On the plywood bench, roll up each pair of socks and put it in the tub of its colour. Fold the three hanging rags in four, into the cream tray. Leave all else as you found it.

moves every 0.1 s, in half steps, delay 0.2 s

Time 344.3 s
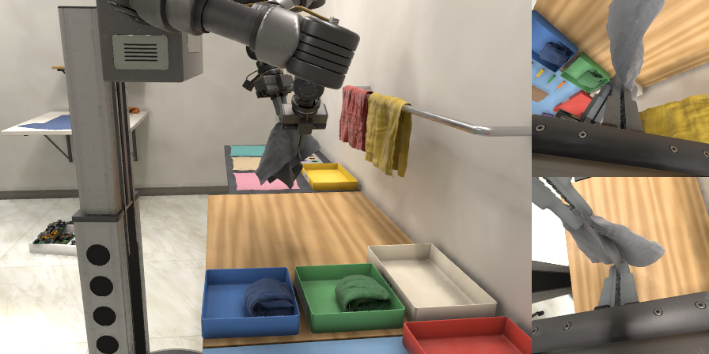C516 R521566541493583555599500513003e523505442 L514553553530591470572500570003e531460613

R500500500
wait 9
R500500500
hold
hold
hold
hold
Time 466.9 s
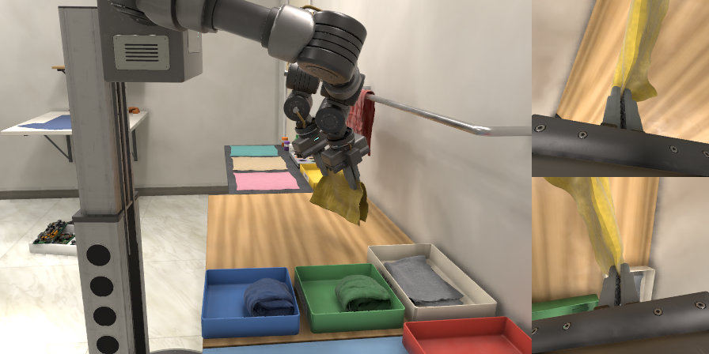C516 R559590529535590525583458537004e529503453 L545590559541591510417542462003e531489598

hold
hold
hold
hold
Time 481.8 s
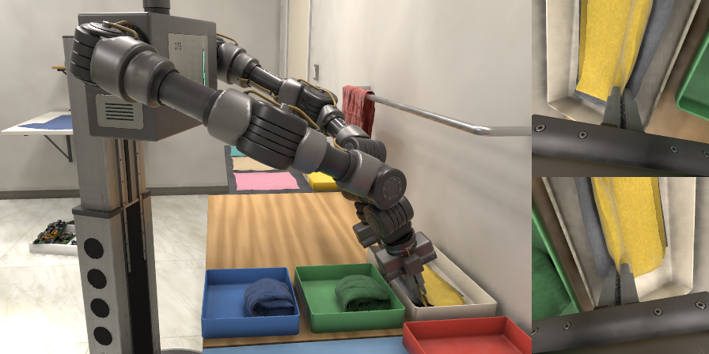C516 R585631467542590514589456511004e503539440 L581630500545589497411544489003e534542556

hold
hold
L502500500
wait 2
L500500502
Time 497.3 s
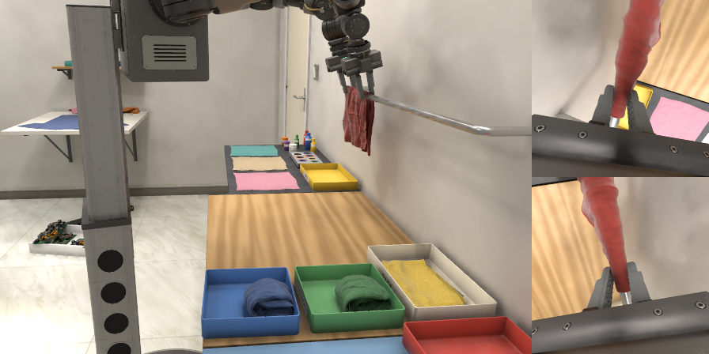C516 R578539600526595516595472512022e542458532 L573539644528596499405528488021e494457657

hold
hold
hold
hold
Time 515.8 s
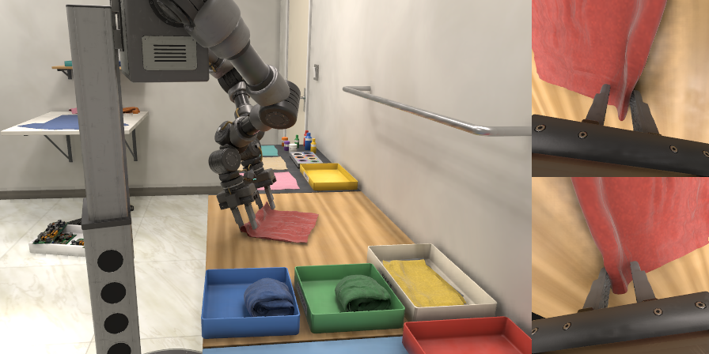C516 R488634561533594489589466470030e509538540 L503634605533594489411534529030e471529664

R504468498501496506503 L496468502503496506500
R508456499503492510500 L494458501503490510500
R510454497503486514500 L490454501503486512504
R518464496503482512500 L490462501503482512500
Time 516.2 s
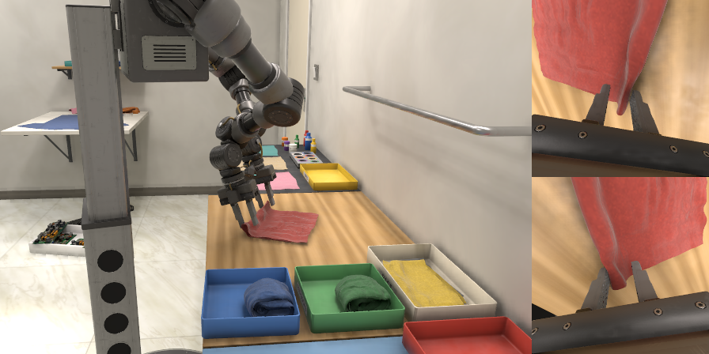C516 R489629560530595491591469472033e514535539 L502629605530595491409531527030e473526665

R523476494503476510504 L490474499501478512507
R531484495503472508500 L488484497499474510500
R537486496503470508503 L487488493499470510500
R542488498503466506500e552464463 L487490489499468508500e514504483
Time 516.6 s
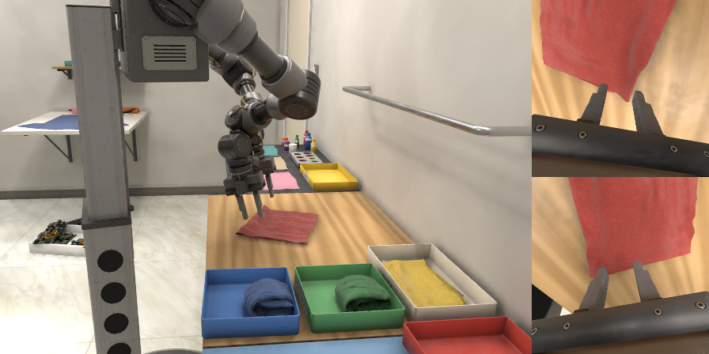C516 R493623559523597497596477486037e524530533 L500623605523597495404523514037e475524664

R544490498503464506500 L487490487497464508505
R548492499503462506500 L489492485497462506500
R548494501501460506505 L490494483497462506500
R548494505501460506500 L492496481495462506500
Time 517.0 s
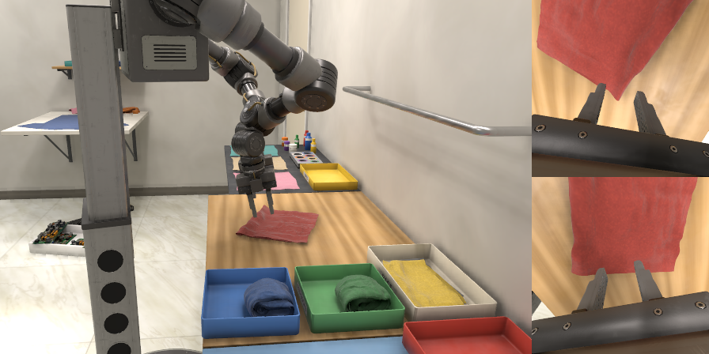C516 R501621559519598504598481508040e533523526 L497621603519598499402519491042e476526661

R543496508501460506500 L492496483495462506504
R541498512501462506500 L491498485495462506500
R537498514501462508504 L492498483496464504503
R535500515499464508500 L492500483496464504500
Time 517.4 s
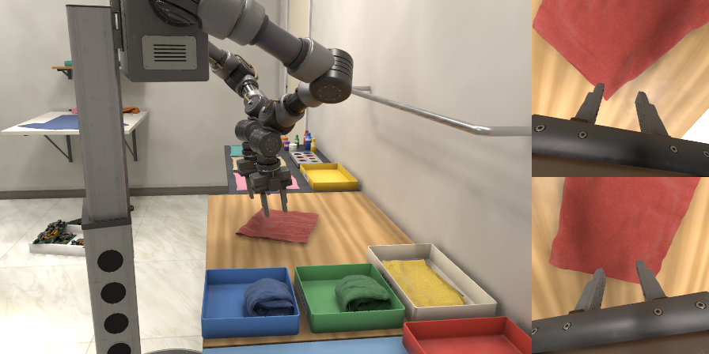C516 R509620560514599509594484530045e539519520 L496621600516599500406515470046e477528658

R533502515499466506503e512492479 L494502483495466506500e506510480
R529504517497466506500e507498487 L496504483495466506500e508508481
R529506517497466506500e505494494 L496506483496468504505
R529508517497466506500e503486508 L498508484496466504500
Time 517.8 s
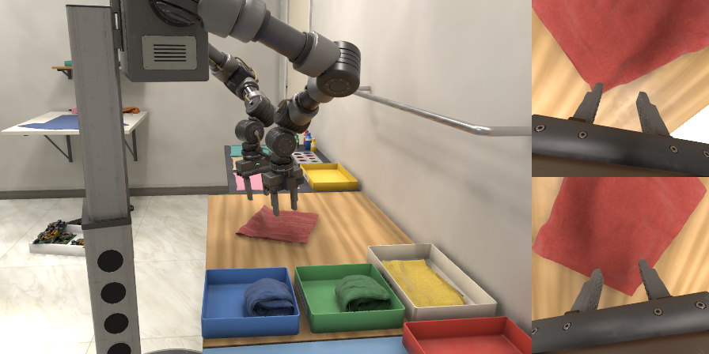C516 R515621563507599511585488551052e542515516 L494621597513599501415511448049e477531655

R526510519497464506505 L498510484496466504500
R524512520497466506500 L498514482496466504500
R524514522498466504500e492502517 L500514480496466502505
R520516522498466504500e488508521 L502516480496466502500
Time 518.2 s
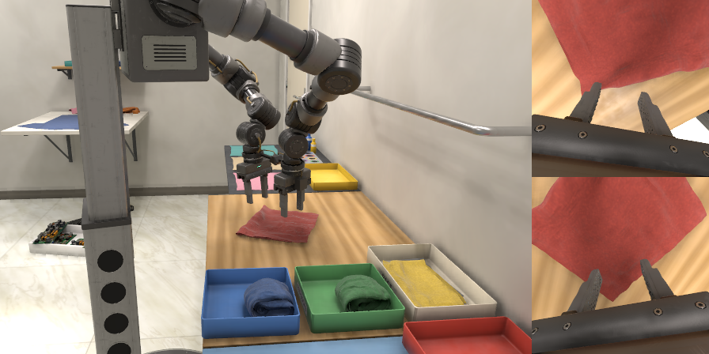C516 R521623567500599510569493572057e542513518 L494623593510600500431507428054e477534651

R520518520496466504504e484516521 L504518480494466501500
R520518522496466504500e482518522 L504520478494466501500
R516520522496466504503e478522524 L504522478494466501504
R514524523496466504500e473522532 L506522480496466502500
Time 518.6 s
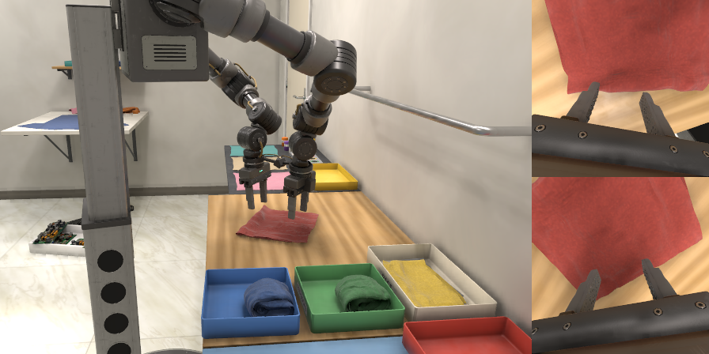C516 R525626571495600507552496585061e540515522 L495626589509600499449504414059e476538648

R512524521496466502500e470522535 L508524483496466502503
R510522517498472502500e475518530 L508520485496472500500
R507514513498480500500e480514522 L505516486496480500500
R503508506498488500500 L503508492498490500500
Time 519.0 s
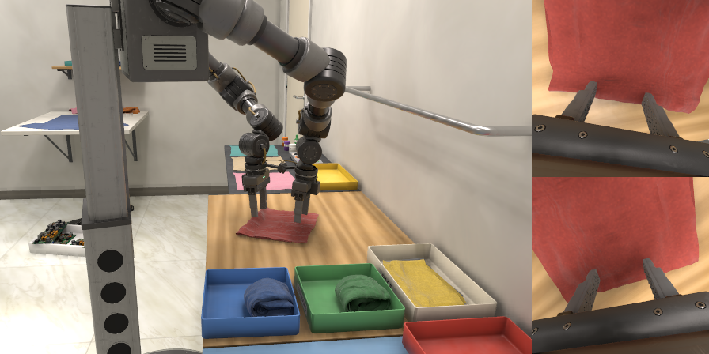C516 R528630575492600503532499595064e535519528 L496631586508600498469501405066e474542644

R500504502500494500503
hold
R500500500
L500500500
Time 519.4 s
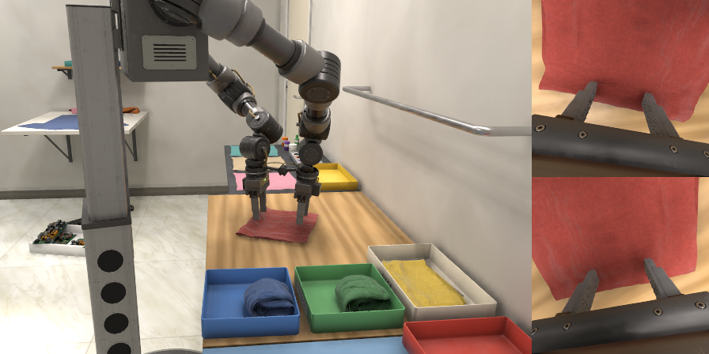C516 R528632576492600503527500596067e533520529 L496632585508600497473500404066e473542643

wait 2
R500504500 L498504500500498500500
R498510500 L498510500
R496518502498500500500 L496516502
R496520502 L496520502
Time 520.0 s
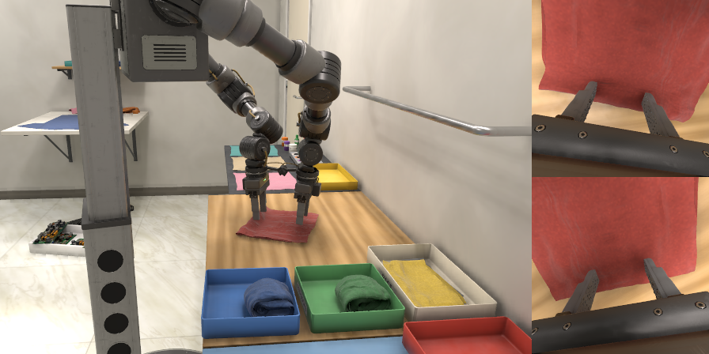C516 R528632576492600503527500596067e533521529 L496632585508600498474500404066e473543643

R496520502e484522502 L496520502
R498516500e488522495 L498516502
hold
hold
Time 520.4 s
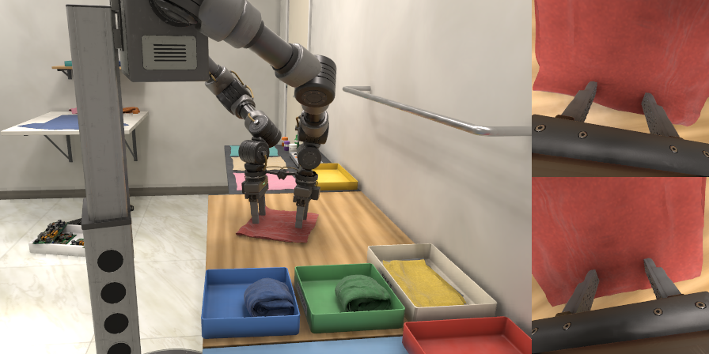C516 R527636577492600502527501596067e530525530 L495636585508600498474500403066e472544643

hold
hold
hold
R500502500 L500502500
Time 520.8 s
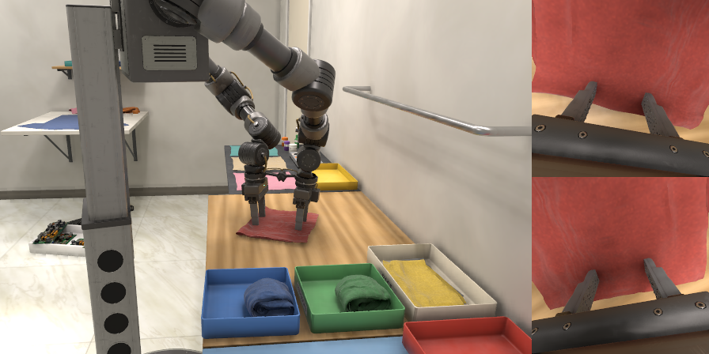C516 R528636576492600502527500596067e529525530 L495636585508600498474500403066e472544643

R500504500 L500504500
R498506500 L500506500
R498506500 L500506500
R498506500500500500497 L500506500
